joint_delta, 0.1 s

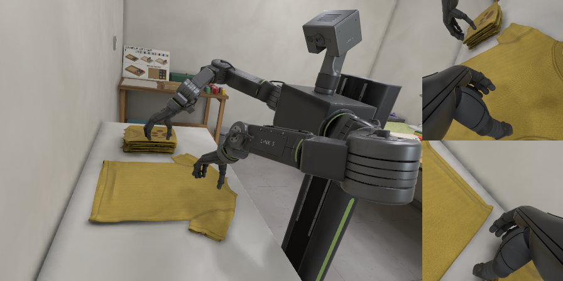R joints 107 52 -112 113 -117 58 -116, 546 -182 105, 0 0 -100, 99 13 0, 54, tips 13 6 105, 17 72 105, 4 73 105, -10 73 102, -23 74 92. L joints 107 53 -114 132 75 -41 26, 407 83 86, 0 0 -100, -51 86 0, 58, tips 13 -6 105, 18 -76 106, 4 -78 105, -10 -78 102, -23 -79 90. Torso joints 627. Base. Camera 620 701 472, -28 -89 -37, -96 24 15

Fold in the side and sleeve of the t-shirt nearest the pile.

R475424508393505494514493t500503500i500497500m500496500r500497500l500498500 L474393528463456497586495t500498500i500502500m500503500r500502500l500502501 B500500500
